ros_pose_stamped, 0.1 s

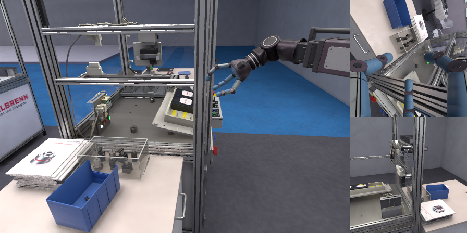R 562 -327 411, 82 11 -56, 42 -79 45, 66, tips 0 -41 147, 36 20 147, -35 21 146. Camera 608 503 669, 12 -90 -43, -99 -12 -3
pose: {position: {x: 0.5624, y: -0.3274, z: 0.4110}, orientation: {x: 0.829, y: 0.306, z: 0.457, w: 0.100}}
gripper: {position: 0.0660}
thumb: {thumb_x: 0.0000, thumb_y: -0.0411, thumb_z: 0.1465}
index: {index_x: 0.0356, index_y: 0.0204, index_z: 0.1467}
middle: {middle_x: -0.0352, middle_y: 0.0207, middle_z: 0.1464}

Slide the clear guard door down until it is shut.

pose: {position: {x: 0.5097, y: -0.3807, z: 0.4205}, orientation: {x: 0.839, y: 0.242, z: 0.480, w: 0.087}}
gripper: {position: 0.0657}
thumb: {thumb_x: 0.0000, thumb_y: -0.0412, thumb_z: 0.1465}
index: {index_x: 0.0351, index_y: 0.0203, index_z: 0.1467}
middle: {middle_x: -0.0352, middle_y: 0.0208, middle_z: 0.1463}
